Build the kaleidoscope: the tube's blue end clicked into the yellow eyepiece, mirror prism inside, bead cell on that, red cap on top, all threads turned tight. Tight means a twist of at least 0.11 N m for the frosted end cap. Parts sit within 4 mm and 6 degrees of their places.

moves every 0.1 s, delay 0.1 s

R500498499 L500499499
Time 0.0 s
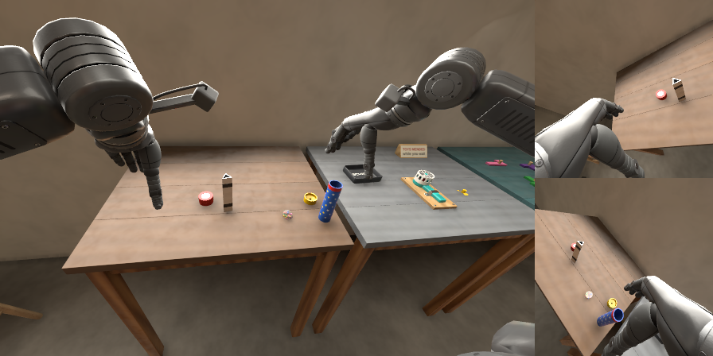C536 R553562355500600500451500587096t515488623i521606624m504606625r487607622l472604602e622535284 L454565328500600500549500413096t515512623i521394624m504394625r487393622l472396602e405535258 E470528

B500497498
R499499498 B501490493
B503481487
B504471480
B505462474
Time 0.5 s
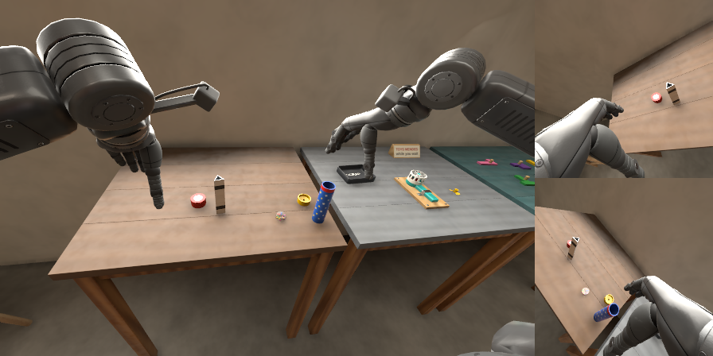C536 R553562355500600500451500587096t515488623i521606624m504606625r487607622l472604602e621535285 L454565328500600500549500413096t515512623i521394624m504394625r487393622l472396602e405535257 E470528

R503500501 L502499500 B506454469
B507448466
B507445463
B507442460
B506441460
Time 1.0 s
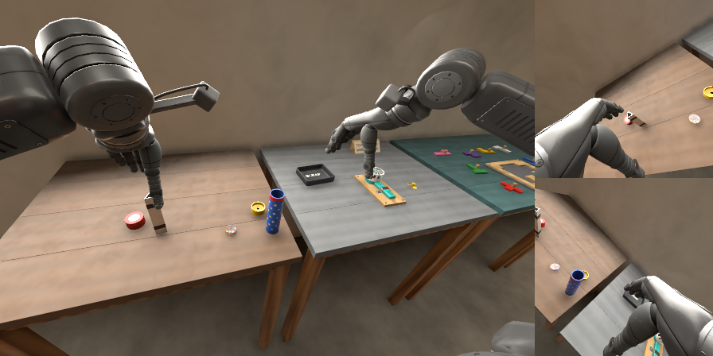C536 R553562355500600499451500587096t515488623i521606624m504606625r487607622l472604602e618535284 L454565328500600500549500413096t515512623i521394624m504394625r487393622l472396602e403535254 E470528

B506441460
B506444462
B506449465
B506455469
B505462474
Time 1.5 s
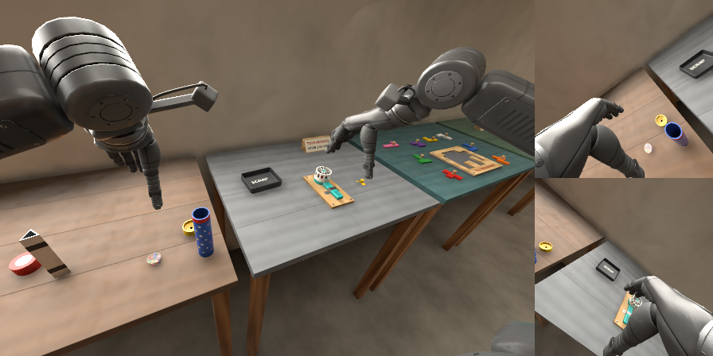C536 R552562354500600499451500587096t515488623i521606624m504606625r487607622l472604602e618535283 L454564328500600500549500413096t515512623i521394624m504394625r487393622l472396602e402535254 E470528

B504470480
B503480486
B502490493
hold
hold
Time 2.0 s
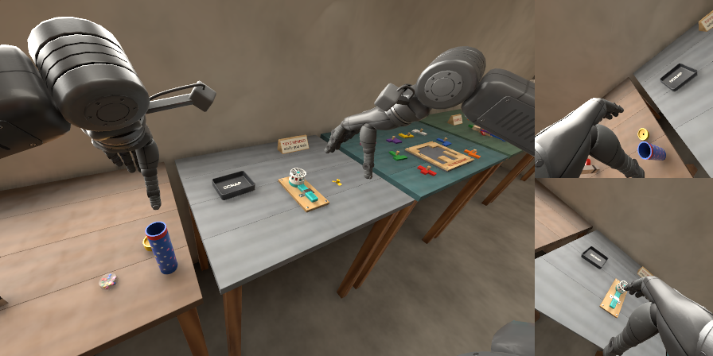C536 R552562354500600499451500587096t515488623i521606624m504606625r487607622l472604602e620535283 L453564327500600500549500413096t515512623i521394624m504394625r487393622l472396602e404535257 E470528

hold
hold
L503499500
hold
hold
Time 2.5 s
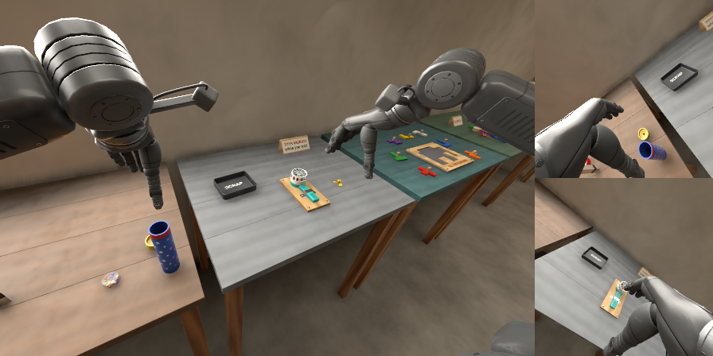C536 R553562355500600499451500587096t515488623i521606624m504606625r487607622l472604602e621535284 L454565328500600500549500413096t515512623i521394624m504394625r487393622l472396602e405535258 E470528

hold
E503500
L500499499 E520503
E549508
E584514
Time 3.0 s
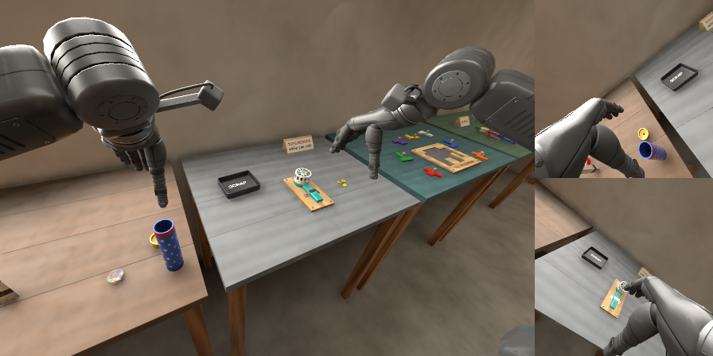C537 R558562353500600499455500589096t515488623i521606624m504606625r487607622l472604602e624535279 L458564330500600500545500411096t515512623i521394624m504394625r487393622l472396602e407535261 E472528

E614519
E633522
E637522
E624520
E596515
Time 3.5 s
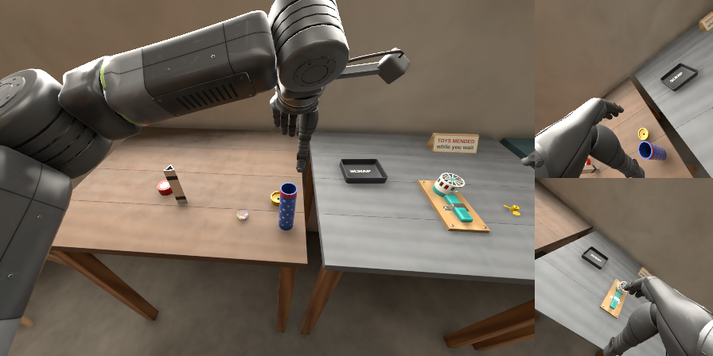C543 R618559299499600500513500599096t515488623i521606624m504606625r487607622l472604602e631532201 L523562336500600500487500401096t515512623i521394624m504394625r487393622l472396602e442532309 E507534

E559509
hold
hold
hold
hold
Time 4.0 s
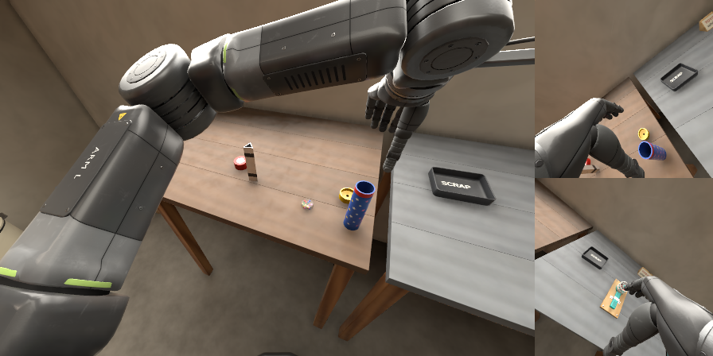C545 R633559265499600500539500592096t515488623i521606624m504606625r487607622l472604602e619532168 L551561327500600500461500408096t515512623i521394624m504394625r487393622l472396602e466532322 E523536

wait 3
Rr500499500
Ri501500500m501500500r500480501l501492504
Ri502500500m502500500r501448487l503463506
Ri502500500r502439457l507440486
Rr502461448l506449460
Rr502488463l506477456
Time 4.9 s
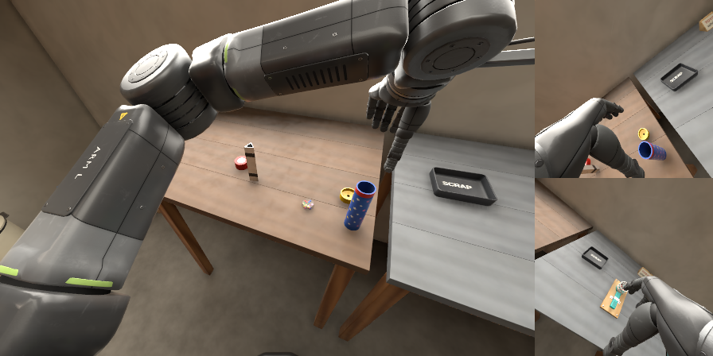C545 R633559265499600500539500592096t515488623i523605624m506606625r489544592l475549598e619532167 L551561327500600500461500408096t515512623i521394624m504394625r487393622l472396602e466532322 E523536

Rr501499489l501497473
Rr500500498l500500490
Rr500500498l500500496
Lr500502500
Rr500500498 Li501500500m501500500r500520501l501508504
Rr500500498 Li502500500r501552487l503537506
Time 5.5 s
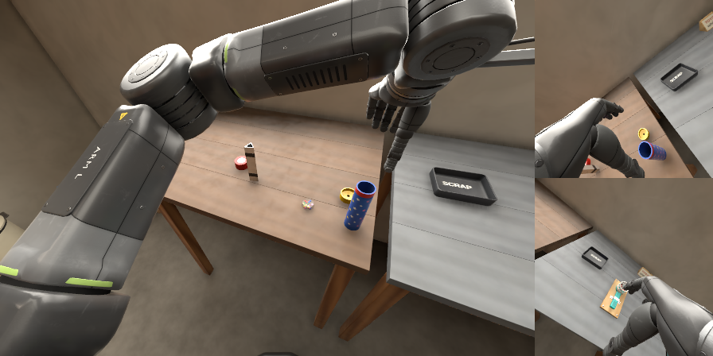C545 R633559265499600500539500592096t515488623i523606624m506606625r490540568l479539560e619532167 L551561327500600500461500408096t515512623i521394624m504394625r487394622l472396602e466532322 E523536

Li502500500m502500500r502561457l507561486
Lr502539448l506551460
Lr502512463l504524457
Lr501501489l500503472
Lr500500498l500500492
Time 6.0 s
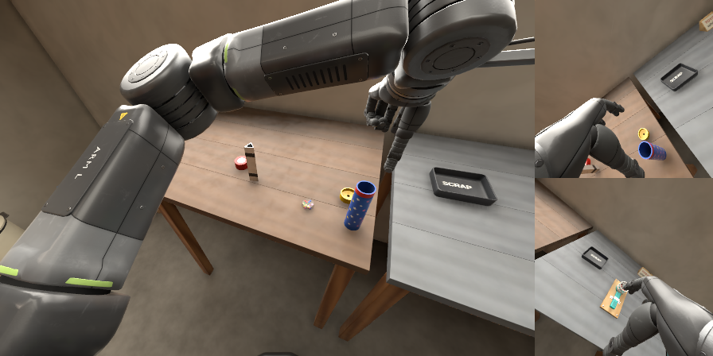C545 R633559265499600500539500592096t515488623i523606624m506606625r490540566l479539560e619532167 L551561327500600500461500408096t515512623i523394624m506394625r490460571l479462571e466532322 E523536

R497499499t500503501i500494501m500497500 Lr500500498l501500498
R488502497501500503500t500508501i500489501m500492500 Ll500500498
R476506496503500507500t500512501i500486501m500488500 Lr500500498l500500498
R462510497505500511500t500512500i501488500m500488500
R453514501507500515500t500511500i501496500m500488500 Ll500499499
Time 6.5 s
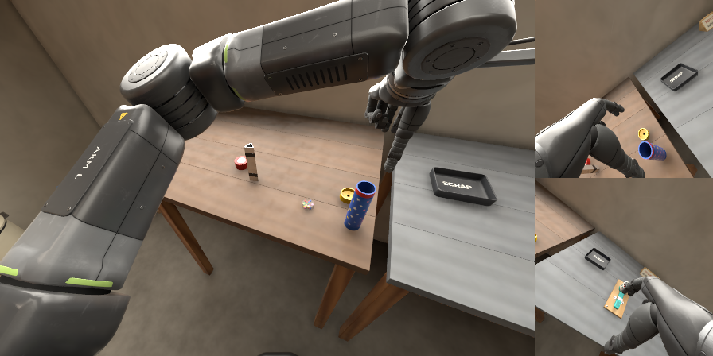C545 R629560264495600501539501592085t515496624i523594626m506598625r490540566l479539560e619535166 L551561327500600500461500408096t515512623i523394624m506394625r490460567l479462560e466532322 E523536

R451516508507500518500t500505500i500496500m501495500 Lr500500499
R454517515508500519500t500505500i500497500m501495500
R460517520508500519500t500509500i500496500m500497500l500500499
R464517523508500520500t500502500i500499500m500498500l501500500
R467517525508500520500t500508500i500496500m500495500
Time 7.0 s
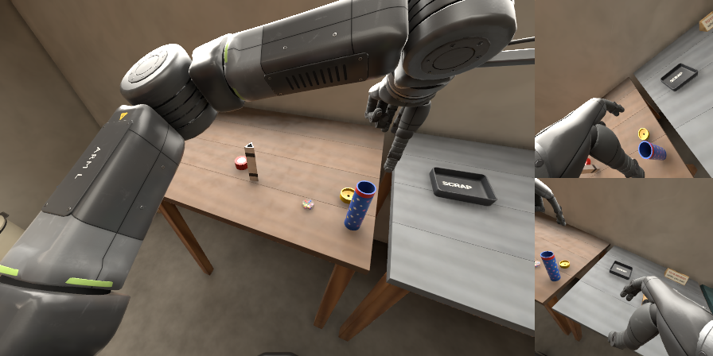C545 R606568270467594514539500592062t515509624i524585626m507586625r490540566l479539559e620540164 L551561327500600500461500408096t515512623i523394624m506394625r490460566l478461559e466532322 E523536

R469517526508500520500t500497500i500501500m500499500l500500501
R471517527509500519500t500497500i500501500m500501500
R472517528509500519500
R473518530508500519500
R473518531508501519500
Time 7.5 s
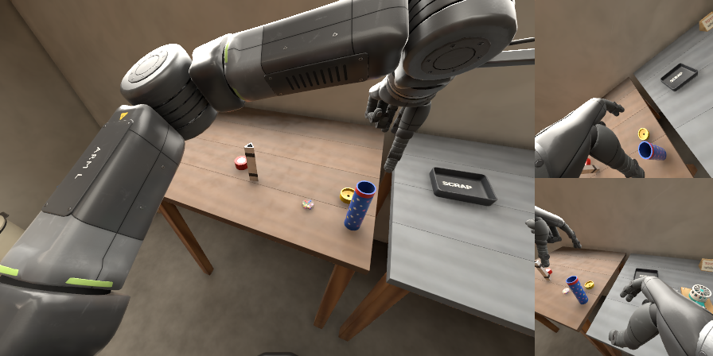C545 R590577284439575526539500592061t515509624i524585626m506585625r490540566l479539560e625550172 L551561327500600500461500408096t515512623i523394624m506394625r490460566l478461559e466532322 E523536

R474519533508501519500
R475520534509501519500
R475522537509500519500
R474523539508500519500
R473524539507500518500
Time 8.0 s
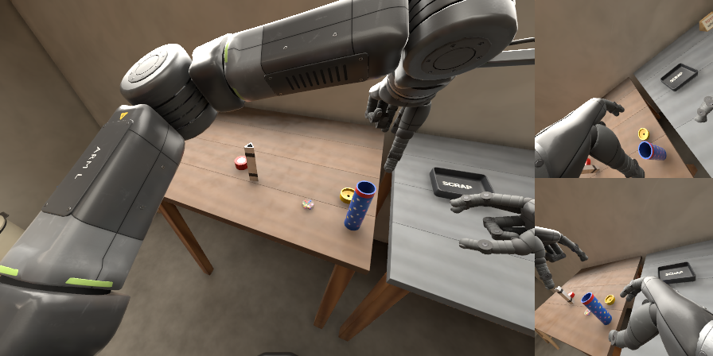C545 R577586301418546535539500592062t515509624i524585626m507585625r490540566l479539560e628572186 L551561327500600500461500408096t515512623i523394624m506394625r490460566l478461559e466531322 E523536

R474524537507501515500
R478521527505501511500
R483515517503501507500
R490507507
R496502502501500501500
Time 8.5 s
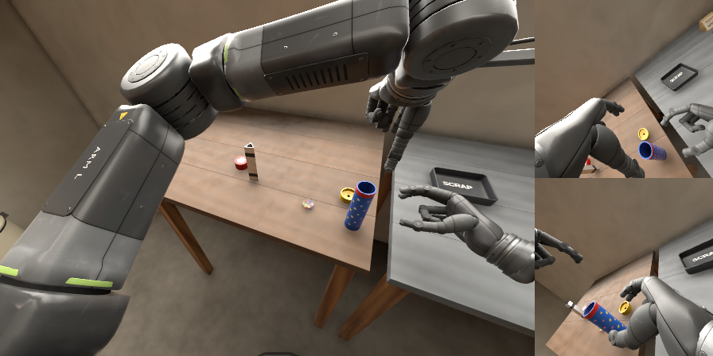C545 R566596317410522538539500592062t515509624i524585626m507585625r490540566l479539560e621595201 L551561326500600500461500408096t515512623i523394624m506394625r490460566l478461559e466531322 E523536

hold
R499499499
hold
R493500501t500501500i500499500m500499500
R484502506
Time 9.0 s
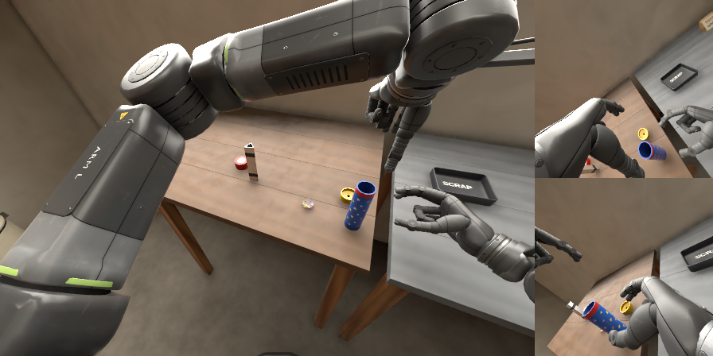C545 R565597318410521538539500592062t515509624i524585626m507585625r490540566l479539560e620596202 L551561326500600500461500408096t515512623i523394624m506394625r490460566l478461559e466531322 E523536

R475504509i500501500
R473505510t500505500i500498500m500498500l500500499
R475505509t500502500m500498500
R479504508t500503500i500499500
R481504507t500507500i500497500m500496500r500501498l501500499
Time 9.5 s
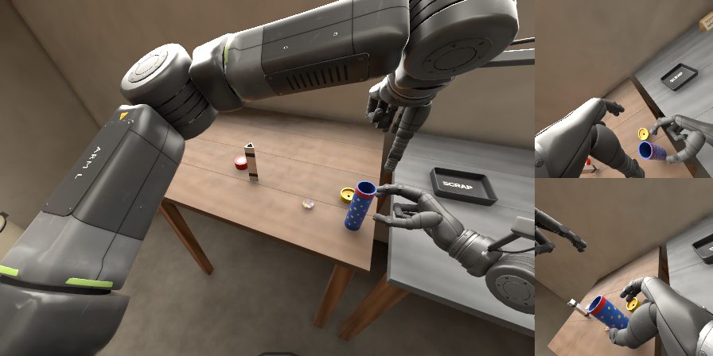C545 R555599322410520538539500592056t515512624i524583626m506583625r490540566l478539559e616602208 L551561326500600500461500408096t515512623i523394624m506394625r490460566l478461559e466531322 E523536

R483503506t500504500i500495500m500495500r500501500l501500500
R487502505t500504500m500495500r500500501
Rt500503500i500495500m500495500l500500501
Rt500503500i500495500m500495500
R499499499t500504500i500494500m500495500
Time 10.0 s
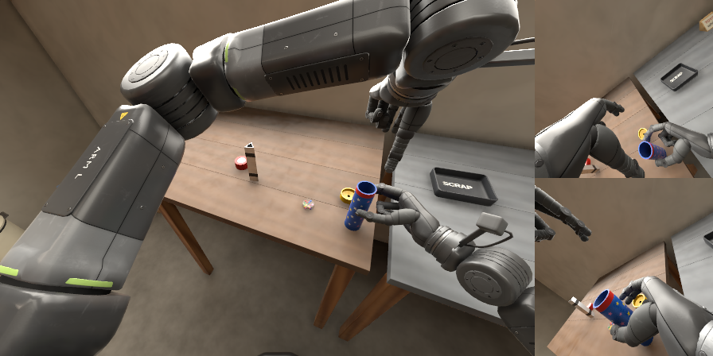C545 R549601325410521538539500592045t515518625i524578626m506577625r490540566l479539559e611608213 L551561326500600500461500408096t515512623i523394624m506394625r490460566l478461559e466531322 E523536

Rt500504500i500494500m500495500
Rt500504500i500494500m500495500
Rt499500500i500497500m500495500
Rt500504499i500498499m500498499
Rt501511498i499496499m500497499r500500498l500501498
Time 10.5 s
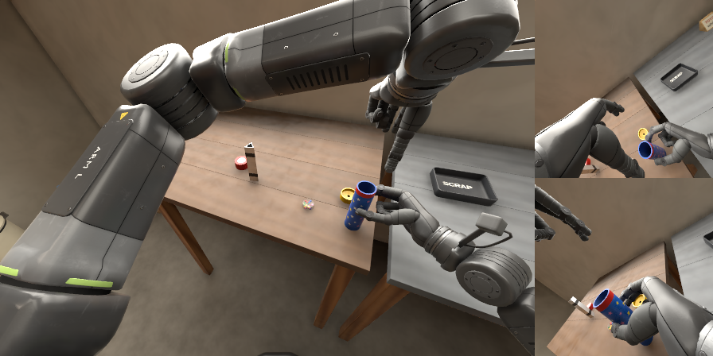C545 R549601325410521538539500592036t515520625i524570626m506570626r490540566l479539560e611608212 L552561326500600500461500408096t515512623i523394624m506394625r490460566l478461559e466531322 E523536

Rt501517497i499494499m500495498r500500497l501500497
Ri499493499r500500497l501500497
R498498499t501515497i499491498m499492498r500500497l501500497
Rr500500497
R498498499r500500497l500500498
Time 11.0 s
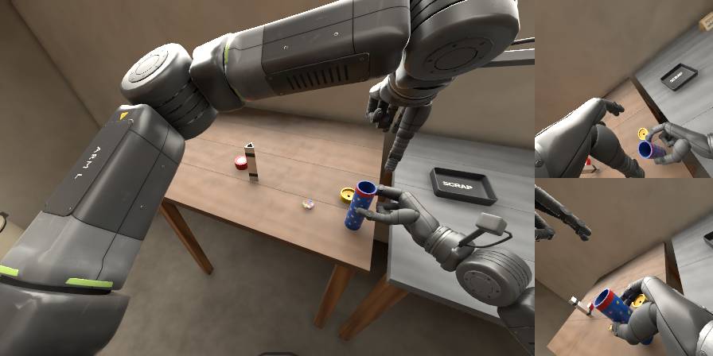C545 R549601325410521538539500592033t515522624i524570626m506570626r490540562l479539556e611608212 L552561326500600500461500408096t515512623i523394624m506394625r490460566l478461559e466531322 E523536

Rr500500497l500500498
hold
Rr500501498l500501498
R499497499
R499488500499501499500
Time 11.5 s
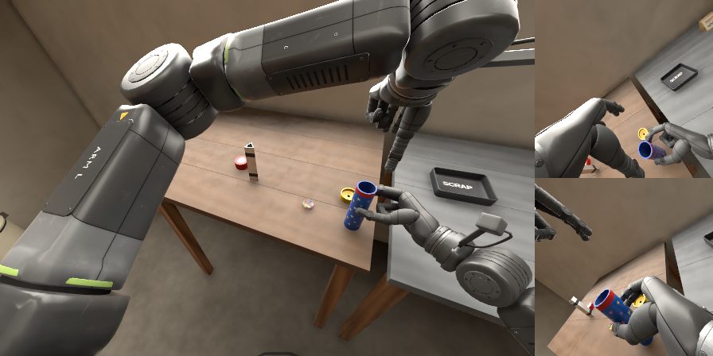C545 R548600324410521538539500592033t515522624i524570626m506570626r491540558l479540553e611608212 L551561326500600500461500408096t515512623i523394624m506394625r490460566l478461559e466531322 E523536

R498478501499501497500r499501498l500501499
R497468507498500494500e504490520
R497465514497500492500e506484530
R496472525496500491500r500502499l500501499
R495484535496500490500
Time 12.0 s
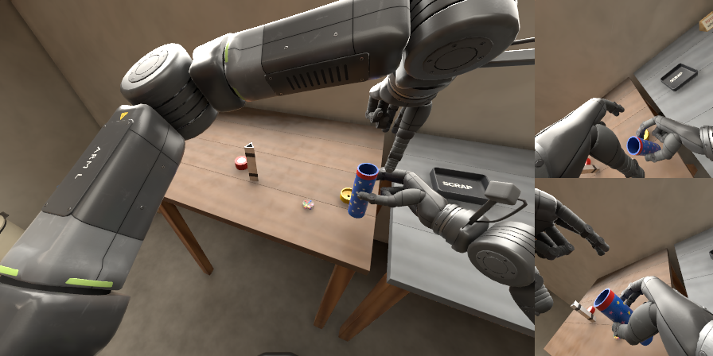C545 R548589328412529538540500592033t515522624i524570626m506570626r490541556l478541551e612605219 L551561326500600500461500408096t515512623i523394624m506394625r490460566l478461559e466531322 E523536

R495496541496500489500
R495505540496500490500
R496510530497500492500
R497510519
R499506508
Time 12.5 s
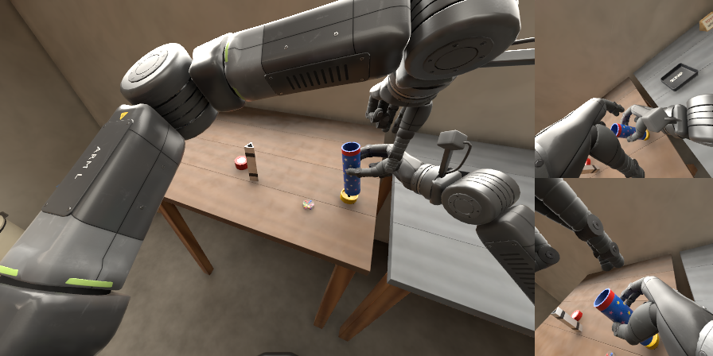C545 R547590346418545535539500592033t515522624i524570626m506570626r490543556l478542551e608599239 L551561326500600500461500408096t515512623i523394624m506394625r490460566l478461559e466531321 E523536

R499502502500501499500
R499499499
hold
hold
hold
R500502499 Lt500495501i500509501m500506500
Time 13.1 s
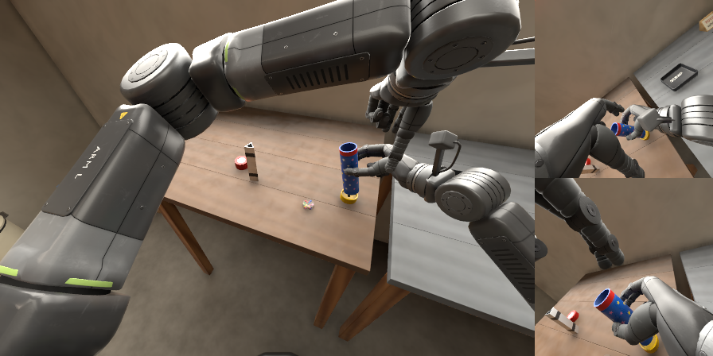C545 R547591347418546536540500592033t515522624i524570626m506570626r490543556l478542551e607599240 L551561326500600500461500408096t515512623i523394624m506394625r490460566l478461559e466531321 E523536

R500505498500499499500 Lt500489501i500514501m500511500
R500508498 Lt500489501i501513500m500512500
R499507499 Lt500488500i501511500m500512500
R498504500 Lt500488500i500512500m500512500
R496500501 Lt500488500i500513500m500512500
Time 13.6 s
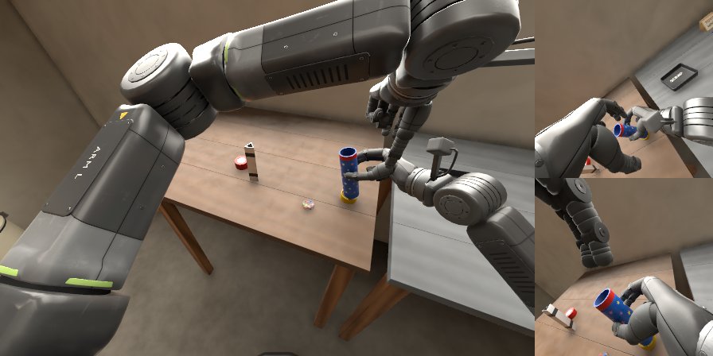C545 R547595347419546535539499592033t515522624i524570626m506570626r490543556l478542551e607600239 L551561326500600500461500408071t515497624i524413625m506410625r490460566l478461559e466531321 E523536

R495499501 Lt500488500i500512500m500512500
R495499501 Lt500489500i500512500m500512500
R498500500500500501500 Lt500490500i500511500m500512500
R500501499501500502500 L499499501500501500500t500490500i500505500m500511500
R503502498502500505500 L498500510500505500500t500491500i500503500m500505500
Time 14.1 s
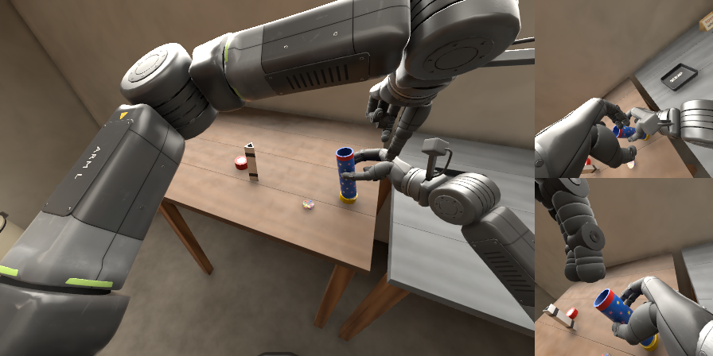C545 R546595347418546535539500592033t515522624i524570626m506570626r490543556l478542551e606601240 L551561326500600500461500408033t515479624i524433625m506429625r490460566l478461559e466531321 E523536

R505502497503500507500 L497501522500511500500t500498499i500503499m500502499
R507503496504500509500 L496502530500516500500t501486496i499510498m500508497r500499498l501500499
R508502496504500510500 L496504532500519499500t500499500i499500500m500501500r500499500l501500500
R508502495504500511500 L495508531500520499500t501490498i499503499m500504499r500500499l500500499
R508501495505500511500 L496514528500520499500t499505502i501496501m500497502r500500501l500500501
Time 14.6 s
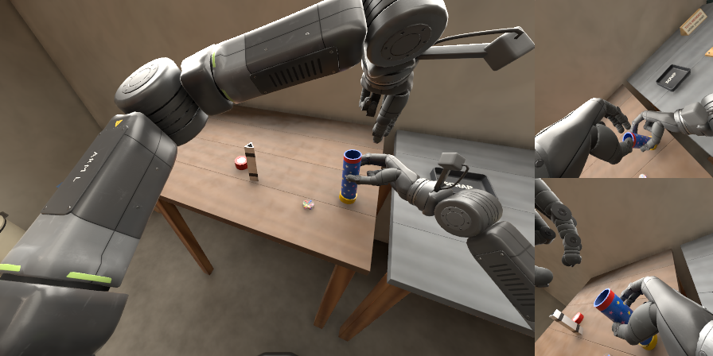C545 R549596346413532537539500592033t515522624i524570626m506570626r490543556l478542551e606604235 L551563338500600500441499419017t516469623i523438625m506437624r490460565l479461559e461536324 E523536

R506502496504500507500 L497517520501517500500t499504501i501497501m500498501
R503503498502500504500 L498518511501512500500
L499511503500506500500
hold
R499499499
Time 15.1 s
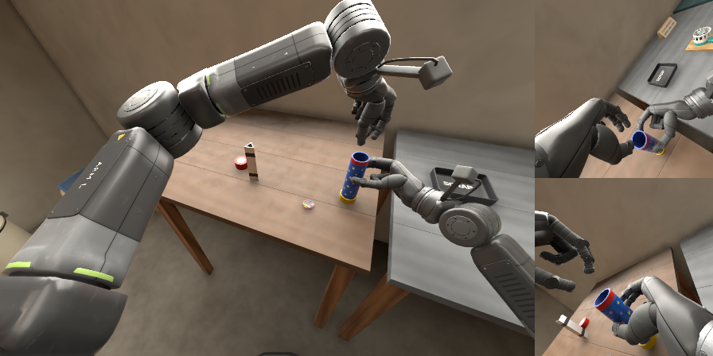C545 R551597345410522538539499592033t515522624i524570626m506570626r490543556l478542551e607606231 L550570346500600500425499434022t515472624i524435625m506435625r490460566l479461560e455544326 E523536

L499499499
hold
hold
hold
L498498499
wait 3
L500508499e498501500
L500518499
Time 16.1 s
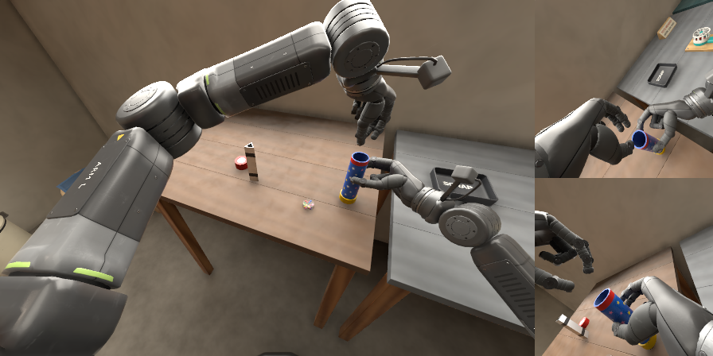C545 R551597345410522538539499592033t515522624i524570626m506570626r490543556l478542551e607606231 L550570346500600500425499434022t515472624i524435625m506435625r490460566l479461560e455544326 E523536

L499524499
L499523500
L499518500
L499513500
L499510499
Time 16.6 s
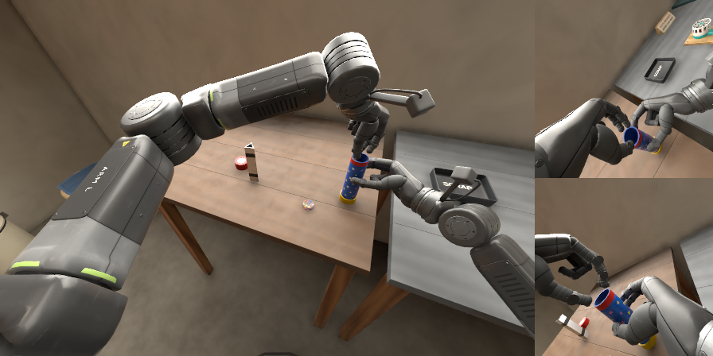C545 R551598345410522538539499592033t515522624i524570626m506570626r490543556l478542551e607606231 L550581346499600500425499434022t515472624i524435625m506435625r490460566l479461560e454549327 E523536

L499512499
L499515499
L499518499m500498502
Rt503515497m500492497 L499518499i500501500m500497502
Lt501495499i499503499m500499501r500500499l500500499
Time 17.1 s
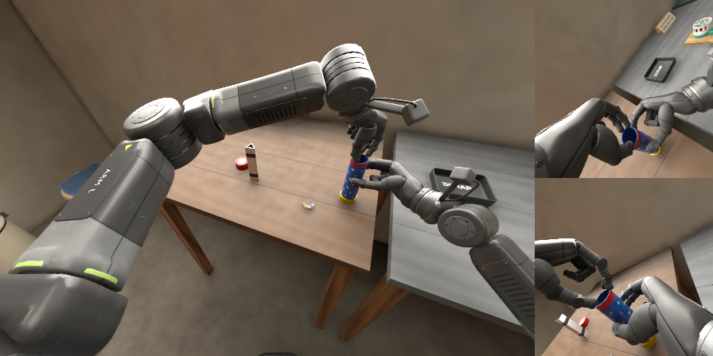C545 R551598346410522538539499592033t514522624i523570626m506570626r490543556l478542551e607607232 L551582347501600501425501434022t514473624i524435625m506437623r490460566l479461560e454550328 E523536

L499518499499501501500t501490499i499505499m500501501r500500497l500500497
Lt502488498i499505499m500502501
L498518499499500501500t502489498r500500497l501500497
Lm500502500r500500497
Lr500500497l501499498
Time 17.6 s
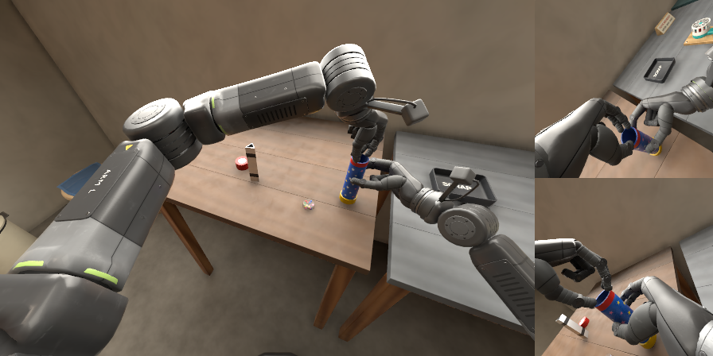C545 R552598346410522538539499592033t515522624i523570626m506570626r490543556l478542551e607607232 L551582347501600501425501434021t514472624i523437625m506436623r490460563l479460556e454551328 E523536

L499513500t502491498i500502499m500501500r500500499l500500499
L499504500t501498500i500497500m501496501r500500502l500500501
R500495500 L499491500t501506501i500491501m501491502r500499503l501502503
R500489499 L499475499t501509501i500489501m500490502r500500504l500502503
R499484498 L499462498m500492501l500500502e502477497
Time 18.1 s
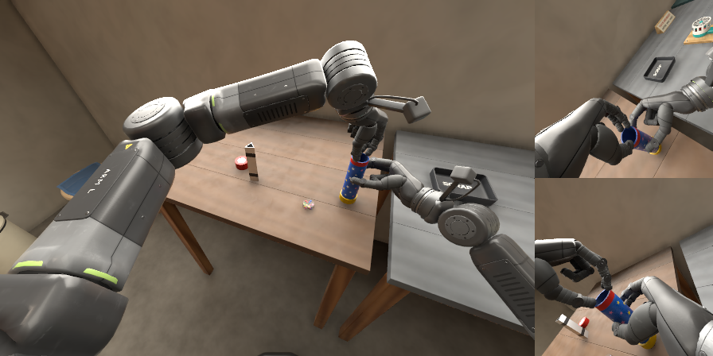C545 R551598345410522538539500592033t515522625i524570626m506570625r490543556l478542551e607606231 L550582346500600500425499434024t515472624i523434625m506433624r491460563l479461556e454550327 E523536

R498483497 L498457497m500497500r499500502l500500501e505477497
R499488498e503494504 L498464498l500499501e505481497
R499494500 L499474499r500500501l500500501
L500484500
hold
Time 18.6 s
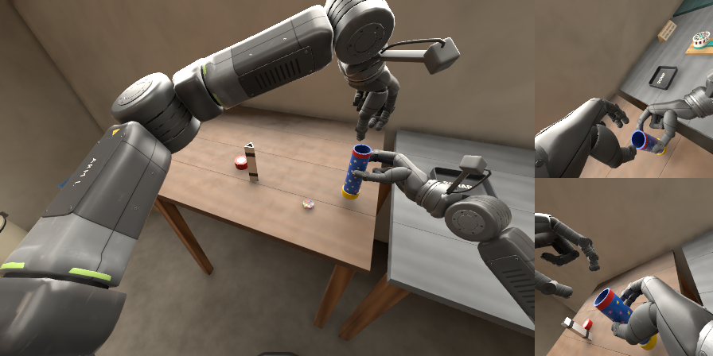C545 R551592345410522538539499592033t516522625i524570626m506570625r490543556l478542551e608604232 L550565346500600500425500434040t515481625i523426626m506425625r490460566l479461559e456540326 E523536

Rt500515496
hold
hold
hold
hold
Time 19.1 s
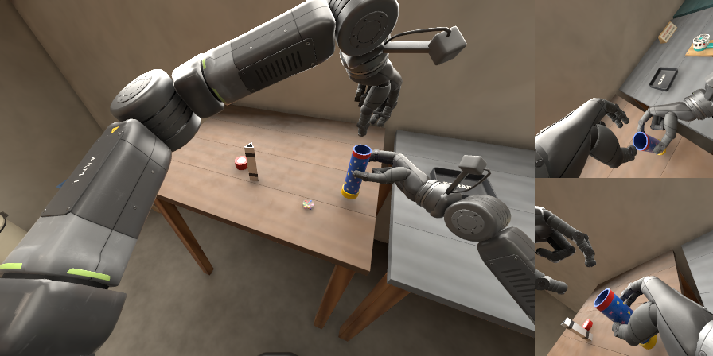C545 R551592345410522538539499592033t515522624i523570625m506570625r490543556l478542551e608604232 L550563346500600500425500434040t515481625i523426626m506425625r490460566l479461559e456539325 E523536

R496497488 L489501503500498500500
R491496476 L477502507500496500500
R486494461 L462503512500493500500
R481493452501500500500 L454504515500490500500
R481496450 L449504517500488500500
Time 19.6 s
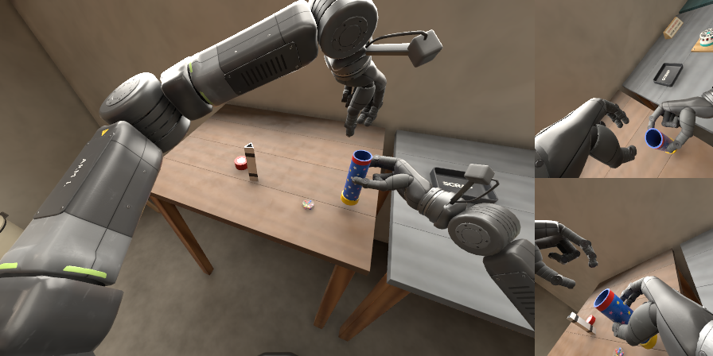C545 R548591337410522538539499592033t515522624i523570625m506570625r490543556l478542551e608606226 L542564348500600500428500430040t515481625i523426626m506425625r490460566l479461559e449541326 E523536

R483502455501500500500 L447505518500486500500e458504497
R488510468501500500500 L447505519500485500500e459503495
R492516481 L447506519500484500500e461504493
R496515492 L448506518500484500500e464505492
R499512497 L447508518500484501500e463506490
